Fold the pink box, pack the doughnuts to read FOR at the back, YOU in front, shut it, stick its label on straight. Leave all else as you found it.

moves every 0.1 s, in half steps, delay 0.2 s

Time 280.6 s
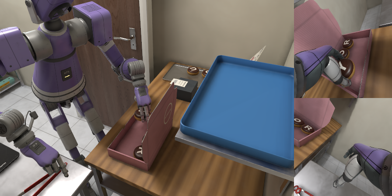C538 R412666369500600500589500455058t515497625i515597625m506543574r490540566e316619391 L485684457499600501468499595069t515495625i524411626m506410625r490458560e453667541

L498544501
L500540500
L500540500
L500538500
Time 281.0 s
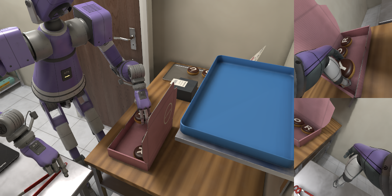C538 R412666369500600500589500455058t515497625i515597625m506543574r490540566e316619391 L484692457499600500468499595069t515495625i524411626m506410625r490458560e449667543

L501532502
L501524502
L500514500499500498500
hold
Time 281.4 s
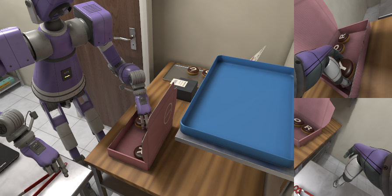C538 R412666369500600500589500455058t515497625i515597625m506543574r490540566e316619391 L484699457499600500468499595069t515495625i524411626m506411625r490458560e447667545

hold
Lt500497500i500502500
Lt500499500i500501500m500501500
Lt500501500i500499500m500499500
Lt500501500i500498500m500498500
L500500500t500502500i500498500m500497500
Lt500503500i500497500m500497500
Lt500506500i500494500m500494500r500500501
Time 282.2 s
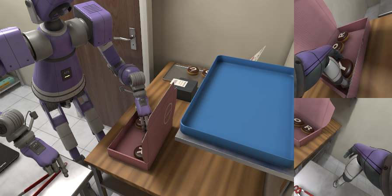C538 R412666369500600500589500455058t515497625i515597625m506543574r490540566e316619391 L484699457500600500468500595074t514497624i524409626m506408625r490458560e446667545

Lt500506500r500501503
Lt501504500m500497500r500501504
Lr500501504
Lr500501503
hold
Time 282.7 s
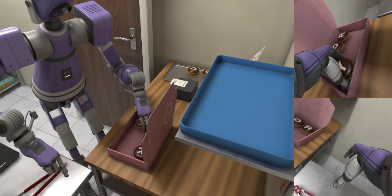C538 R412666369500600500589500455058t515497625i515597625m506543574r490540566e316619391 L484699457500600500468500595084t515503624i524404626m506403625r490459563e446667545

L500494500i500499499r500500501
L500470500
L500444500
L502428499e524500483
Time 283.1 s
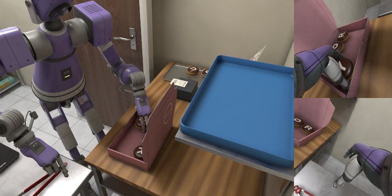C538 R412666369500600500589500455058t515497625i515597625m506543574r490540566e316619391 L484698457500600500468500595085t515503624i524404626m506403625r490460566e447667545

L509426499
L523430507500496500500
L541434521500490500500
L565454552500474500500
